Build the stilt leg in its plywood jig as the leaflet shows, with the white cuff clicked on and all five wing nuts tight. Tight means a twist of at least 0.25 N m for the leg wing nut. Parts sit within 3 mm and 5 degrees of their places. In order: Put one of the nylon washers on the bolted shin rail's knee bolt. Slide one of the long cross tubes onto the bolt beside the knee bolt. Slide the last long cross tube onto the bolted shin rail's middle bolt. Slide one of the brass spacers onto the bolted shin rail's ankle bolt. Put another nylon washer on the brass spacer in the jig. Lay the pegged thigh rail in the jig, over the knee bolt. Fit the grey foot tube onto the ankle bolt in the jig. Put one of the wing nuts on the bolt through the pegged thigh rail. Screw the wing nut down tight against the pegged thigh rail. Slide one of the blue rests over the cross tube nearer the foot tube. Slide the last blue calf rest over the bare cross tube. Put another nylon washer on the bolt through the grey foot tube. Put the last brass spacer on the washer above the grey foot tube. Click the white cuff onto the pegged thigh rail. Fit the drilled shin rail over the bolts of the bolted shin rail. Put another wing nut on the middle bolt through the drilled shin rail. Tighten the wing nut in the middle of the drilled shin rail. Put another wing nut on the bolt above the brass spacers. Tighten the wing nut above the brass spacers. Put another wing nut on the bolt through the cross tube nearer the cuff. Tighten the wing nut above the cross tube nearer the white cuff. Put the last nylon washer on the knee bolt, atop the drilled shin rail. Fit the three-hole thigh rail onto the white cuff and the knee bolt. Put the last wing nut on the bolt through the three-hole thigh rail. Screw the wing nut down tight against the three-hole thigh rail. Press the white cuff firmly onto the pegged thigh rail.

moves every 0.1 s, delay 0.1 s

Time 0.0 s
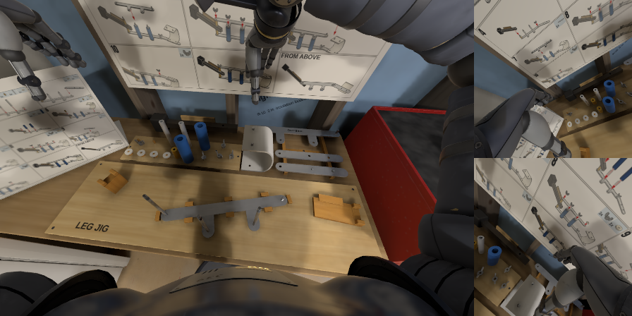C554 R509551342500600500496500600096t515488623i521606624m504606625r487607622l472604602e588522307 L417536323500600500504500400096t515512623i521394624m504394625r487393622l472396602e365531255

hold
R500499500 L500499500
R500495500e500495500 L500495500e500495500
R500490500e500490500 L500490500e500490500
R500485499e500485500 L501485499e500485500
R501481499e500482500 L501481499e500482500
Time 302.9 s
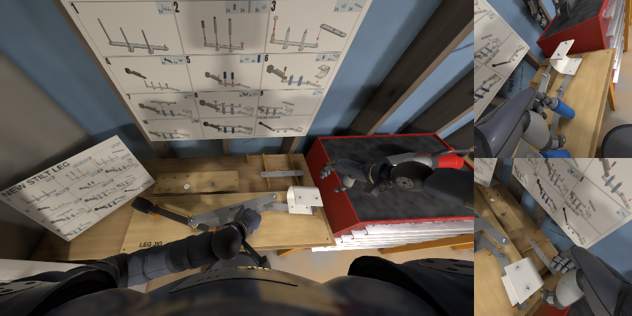C554 R586632318491600499454497589047t515515624i521578626m504578625r488579622l472581610e636541241 L511656284500600500441500419035t515489624i517421625m507457574r490460566l478461559e419628250

L498501514i498499500
L502501514i497497500
L506501512i497494500
L509500510i498492500e510500510
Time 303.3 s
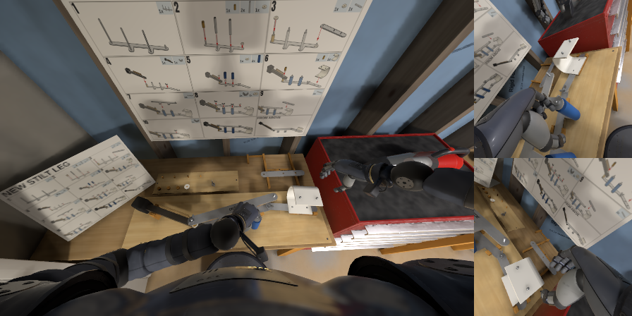C554 R586632318491600499454497589047t515515624i521578626m504578625r488579622l472581610e637541241 L510657289500600500441500419033t515489624i516425625m507457574r490460566l478461559e419628253

L512500507i498491500
L514501502i499490500
L513501496i500491500
L512500492i501492500
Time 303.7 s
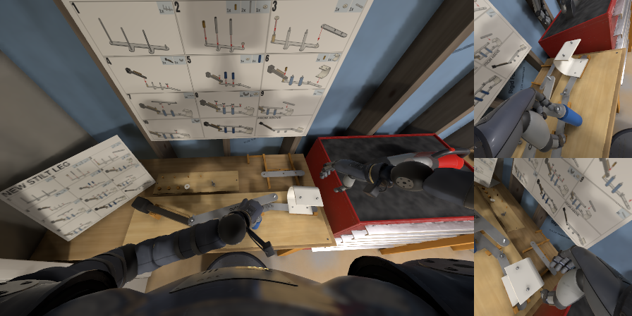C554 R586632318491600499454497589047t515515624i521578626m504578625r488579622l472581610e637541241 L515657291500600500442500419035t515489624i513421625m507457574r490460566l478461559e424628255

L509500493i502494500
hold
Li503499500
Li504500501
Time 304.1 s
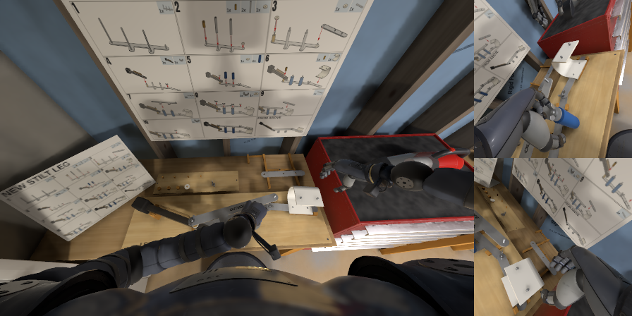C554 R586632318491600499454497589047t515515624i521578626m504578625r488579622l472581610e637541241 L517657289500600500442500418038t515489624i512414625m507457574r490460566l478461559e427629254

Lt500497500i503502501
L503499499t500489500i502512501
L504500501i502511500
L504500501t500490500i502511500
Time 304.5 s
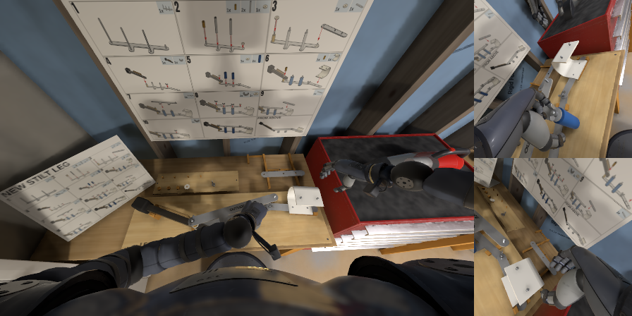C554 R586632317491600499454497589047t515515624i521578626m504578625r488579622l472581610e637541241 L518657290500600500442500418034t515485624i513416626m507457574r490460566l478461559e427629254

L503500501t500491500i502512500
L502500501t500491500i502514500
L502500501t501497500i502515500
L502501501t500497500i501510499
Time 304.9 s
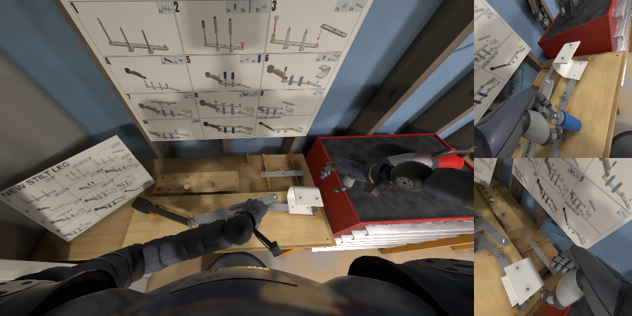C554 R586632317491600498454497589047t515515624i521578626m504578625r488579622l472581610e637541241 L518657291500600500442500419017t515473625i514425626m507457574r490460566l478461559e427629255

L502501501i501509498
L501501501t501489497i503517496m500500499r500499499l501500499
L501500502t502480493i504524492m500500497r500500497l501500497
L501500502t503474489i506531488
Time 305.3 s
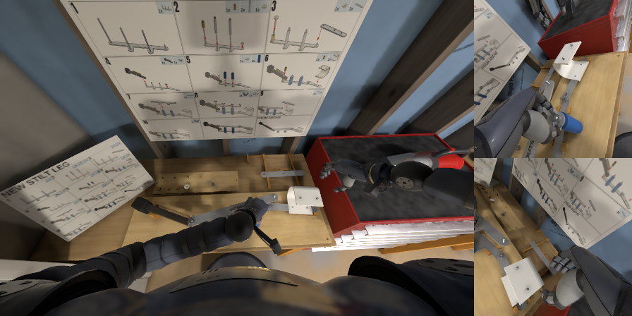C554 R586632317491600498454497589047t515515624i521578626m504578625r488579622l472581610e637540241 L519657293500600500442500419009t515468624i514432626m507457574r490460565l479461559e428629256

L501500502500502500500t501480492i505526490m500500497r500500497l501500497
L500499501500508500500t499486494i504520492m500500497r500500497l501499497
L500500500500515500500t498488495i502516494m500500497r500500497
L502500499500524499500t497491496i497512495m500500497r500500497l500500498
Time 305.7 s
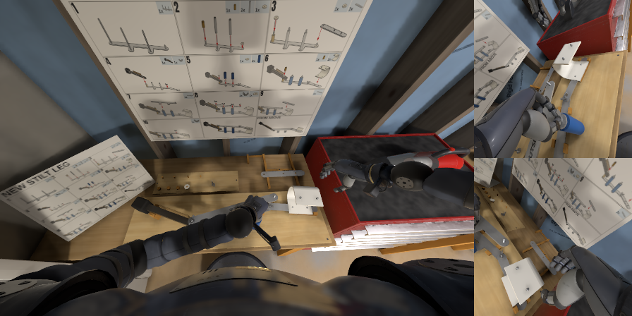C554 R586632318491600499454497589047t515515624i521578626m504578625r488579622l472581610e637541241 L519657295499600500438500421000t520460622i521441624m507457570r490460561l479461555e427628258

L501500499500530499500t498496498i499508497m500500497r500499497l500500498
L500500500500532500500t498499500i501503499m500500497
L500500500499532500500t496502501i500502500m500500497l500499498
L499500499499533499500t495504501i500501500m500499498r499499499l500499499
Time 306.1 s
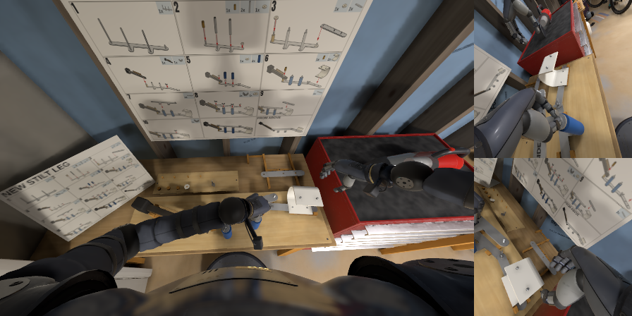C554 R586632318491600499454497589047t515515624i521578626m504578625r488579622l472581610e637541241 L519657294499600501412500452000t520461622i516440624m507457566r491459558l479460553e420622269

L499500499499533499500t494505501i500501500m500499500r499498500l500499500
L500500499500533500500i500502500m500500502r500499502l500500502
L500500499500533500500t494506502i500502500m500500504r500500503l500500503
L499500499499533500500i500501500m499500504r500501503l500501503
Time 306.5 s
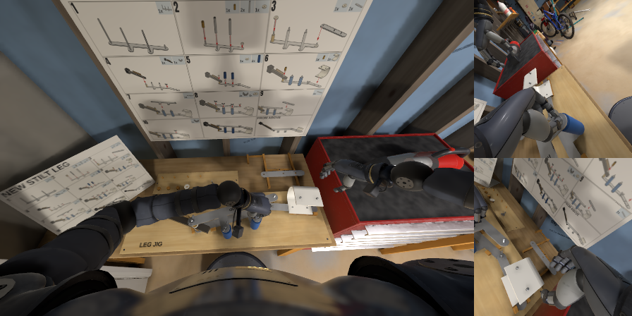C554 R586632318491600499454497589047t515515624i521578626m504578625r488579622l472581610e636541241 L519657295499600501400499499000t522461622i515439625m507456565r490458558l479459552e417612282

L498500499499533500500t493506502m499500504r500501503l500501503
L499500498499533500500m500500503
L499500498499533500500i500501500m500500503r500500502l501500502
L498500498500533500500r500500502
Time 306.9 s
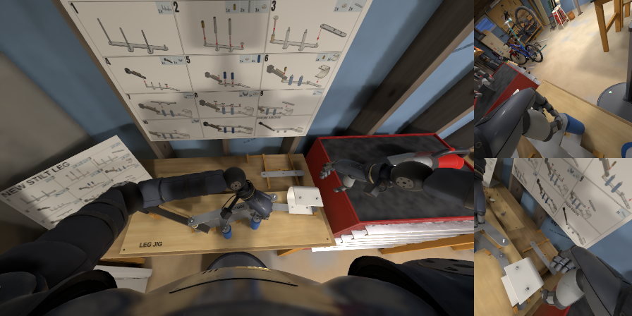C554 R586632318491600499454497589047t515515624i521578626m504578625r488579622l472581610e636541241 L519657295500600501411500546000t522461623i515438625m506456570r490459562l478460556e422605292

L498501498500533500500
L498501498499534501500t492507502m500500501l500500501
L498500498500534501500
L497501499500534501500m500500501r500501501
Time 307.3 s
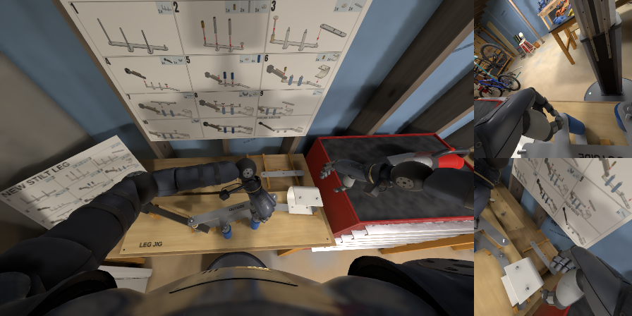C554 R586632318491600499454497589047t515515624i521578626m504578625r488579622l472581610e636541241 L520657295501600500443500582000t524462623i515438626m506456571r490459564l479460558e432601298

L497501499500534501500
L496501499500534501500
L496501499500533501500i500501499e529488507
L496500500500526501500
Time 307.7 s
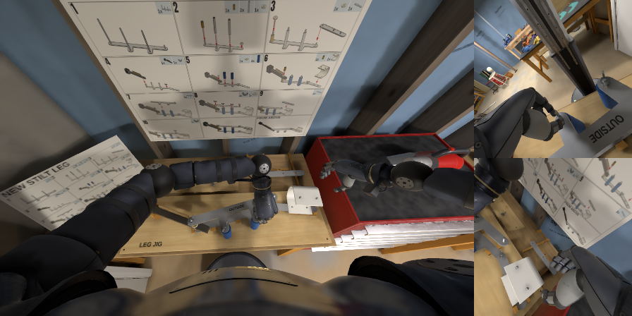C554 R585632318491600499454497589047t515515624i521578626m504578625r488579622l472581610e636541241 L520657294501600500487500599000t526462623i515438626m506456572r490460565l479460558e445597301

L496500500500518501500
L495500500500514501500
L495501500500513501500
L495501500501513501500i500501500
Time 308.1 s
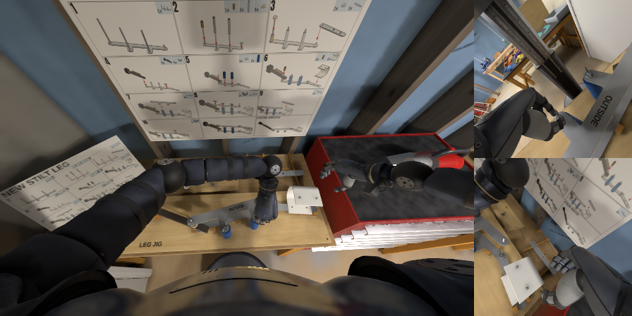C554 R585632318491600499454497589047t515515624i521578626m504578625r488579622l472581610e636540241 L520657294501600500515500599002t527464623i515437625m506456572r490460565l479460558e452594303

L495500501501514501500
L495500501500521501500
L494500501500529501500
L494501502501529501500
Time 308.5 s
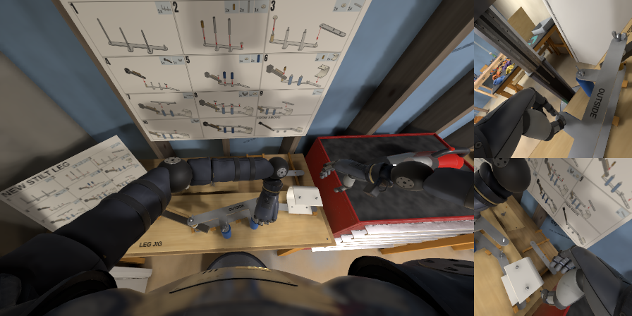C554 R585632318491600499454497589047t515515624i521578626m504578625r488579622l472581610e636540241 L520657294501600500536500593002t529464623i515437626m506456572r490460565l479460558e457593303

L498500501500495500500
hold
hold
hold
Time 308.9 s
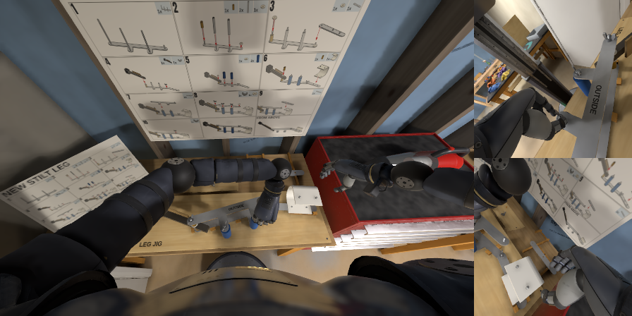C554 R585632318491600499454497589047t515515624i521578626m504578625r488579622l472581610e636540241 L520657294501600499539500592002t531464623i515437626m506456572r490460565l479460558e458593303

hold
L501500499500500500500
hold
hold
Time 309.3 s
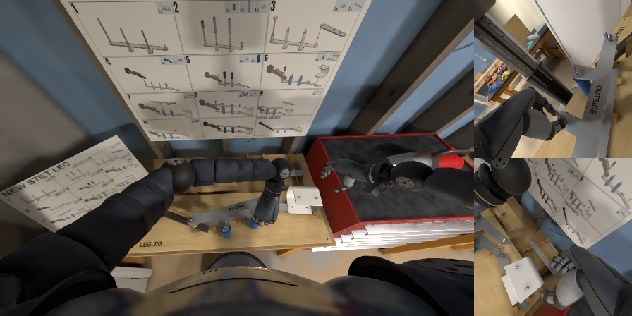C554 R585632318491600499454497589047t515515624i521578626m504578625r488579622l472581610e636540241 L520657294501600500538500592003t532464623i515437626m506456572r490460565l479460558e458593303

hold
L500500500500496501500t488504501
L499500500500489501500t488506502i500499500m500500501l500500501
L499500500500484500500t488512502i500493500r500500501
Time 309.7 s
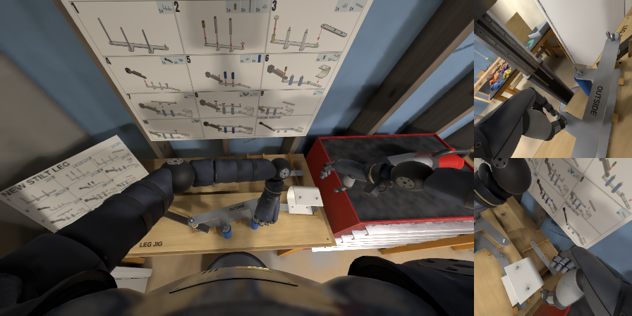C554 R586632318491600499454497589047t515515624i521578626m504578625r488579622l472581610e637540241 L521656294501600499535500594003t531465623i515437626m506456572r490460565l479460558e458593302

L499500500500483500500t490516501i500488500m500500502
L500500500500485500500t490516501i500488500r500500501
L501498500500487500500t488512500i500491500
L502489499500492500500t489508499i500497500
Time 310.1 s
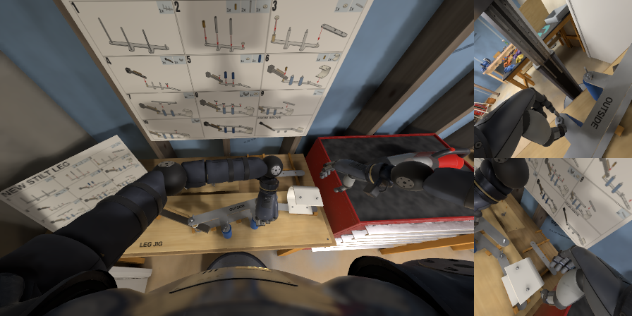C554 R586632318491600499454497589047t515515624i521578626m504578625r488579622l472581610e637540241 L520657294501600500511500599022t522478625i515427626m506456574r490460566l478460559e452596302

L499481501500495500500t493503499e491492506
L488478506500492501500t500499500i500501500
L477481512499487502500t503497500
L469490517499483502500
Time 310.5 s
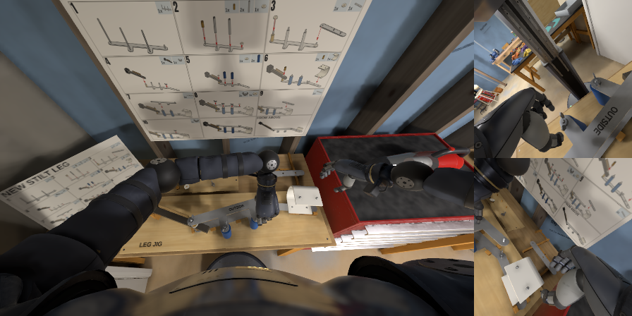C554 R585632318491600499454497589047t515515624i521578626m504578625r488579622l472581610e636540241 L518650295500600500499500600030t512485624i515424625m506456575r490460566l478460559e446594304

L466500519499480502500
L464507520499478502500
L463511521499476502500
L462513521498473503500
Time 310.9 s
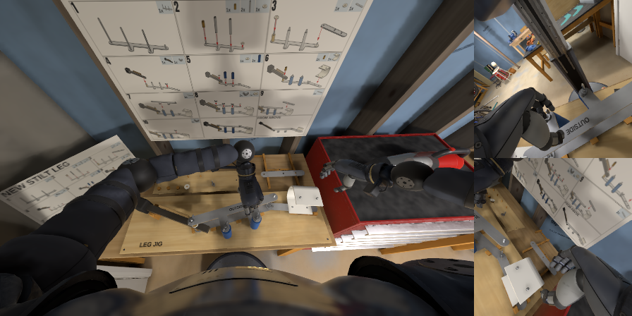C554 R586632318491600499454497589047t515515624i521578626m504578625r488579622l472581610e637540241 L505648303498600498470501595027t515482624i515424625m506456575r490460566l478460559e429594302

L461514522498471503500e458500485
L459515523497470503500
L458516523497469502500
L459516523497468502500
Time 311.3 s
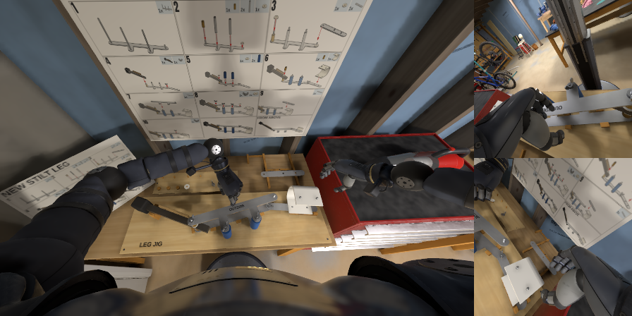C554 R586632318491600499454497589047t515515624i521578626m504578625r488579622l472581610e637540241 L487654312495600493433502574027t515482624i515424625m506456575r490460566l478460559e411594296

L460515522497468502500
L460515523497468501500
L459516523497468501500
L459516523497469500500e478498480
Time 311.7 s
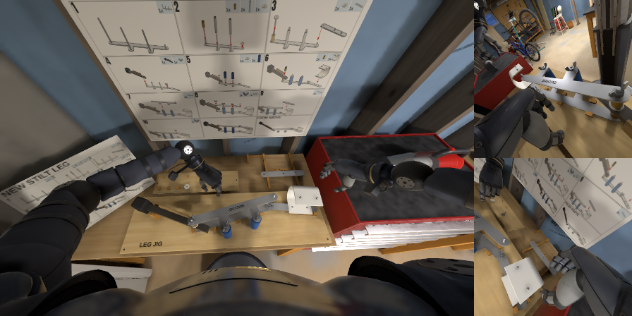C554 R586632318491600499454497589047t515515624i521578626m504578625r488579622l472581610e637540241 L470661322498599486406502534027t515482624i515424625m506456575r490460566l478460559e397595286

L459516522497469500500e481497482
L460516522497471500500
L462516520497473499500
L464516519498476499500
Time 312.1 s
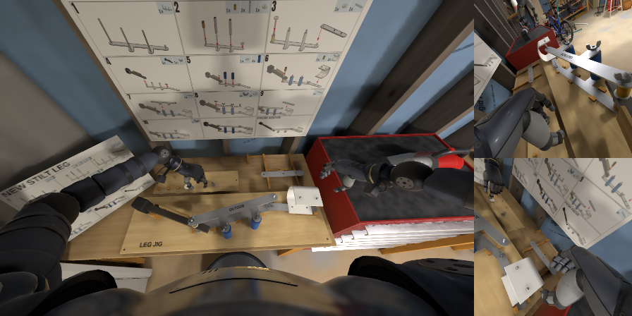C554 R586632318491600499454497589047t515515624i521578626m504578625r488579622l472581610e637541241 L452668332505598481401503488027t515482624i515424625m506456575r490460566l478460559e389595278

L466517518498478499500
L470519516498481499500
L473521514499483499500
L481521510500487499500
